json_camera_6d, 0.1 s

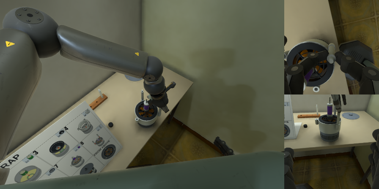R 261 243 499, -64 -47 61, 73 -61 30, 126, tips 0 -75 145, 23 74 147, 0 74 147, -23 74 147. L 98 58 652, 24 41 88, 54 70 -47, 7, tips 0 13 143, 23 -79 145, 0 -11 145, -23 -85 142. Base. Camera 775, 0 -57 -82
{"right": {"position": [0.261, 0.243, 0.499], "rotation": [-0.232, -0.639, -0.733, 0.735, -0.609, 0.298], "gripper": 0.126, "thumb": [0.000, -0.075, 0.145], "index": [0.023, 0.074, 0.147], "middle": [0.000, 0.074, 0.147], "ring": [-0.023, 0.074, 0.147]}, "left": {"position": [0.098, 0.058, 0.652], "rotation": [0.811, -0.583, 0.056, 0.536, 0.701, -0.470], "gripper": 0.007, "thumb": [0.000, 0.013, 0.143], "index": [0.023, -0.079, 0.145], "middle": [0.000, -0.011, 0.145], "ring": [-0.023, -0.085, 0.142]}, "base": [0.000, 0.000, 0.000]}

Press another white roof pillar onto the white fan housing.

{"right": {"position": [0.260, 0.244, 0.498], "rotation": [-0.234, -0.638, -0.734, 0.735, -0.610, 0.296], "gripper": 0.126, "thumb": [0.000, -0.075, 0.145], "index": [0.023, 0.074, 0.147], "middle": [0.000, 0.074, 0.147], "ring": [-0.023, 0.074, 0.147]}, "left": {"position": [0.098, 0.057, 0.649], "rotation": [0.810, -0.584, 0.055, 0.537, 0.700, -0.471], "gripper": 0.000, "thumb": [0.000, -0.016, 0.126], "index": [0.023, -0.079, 0.144], "middle": [0.000, 0.032, 0.114], "ring": [-0.023, -0.089, 0.139]}, "base": [0.000, 0.000, 0.000]}
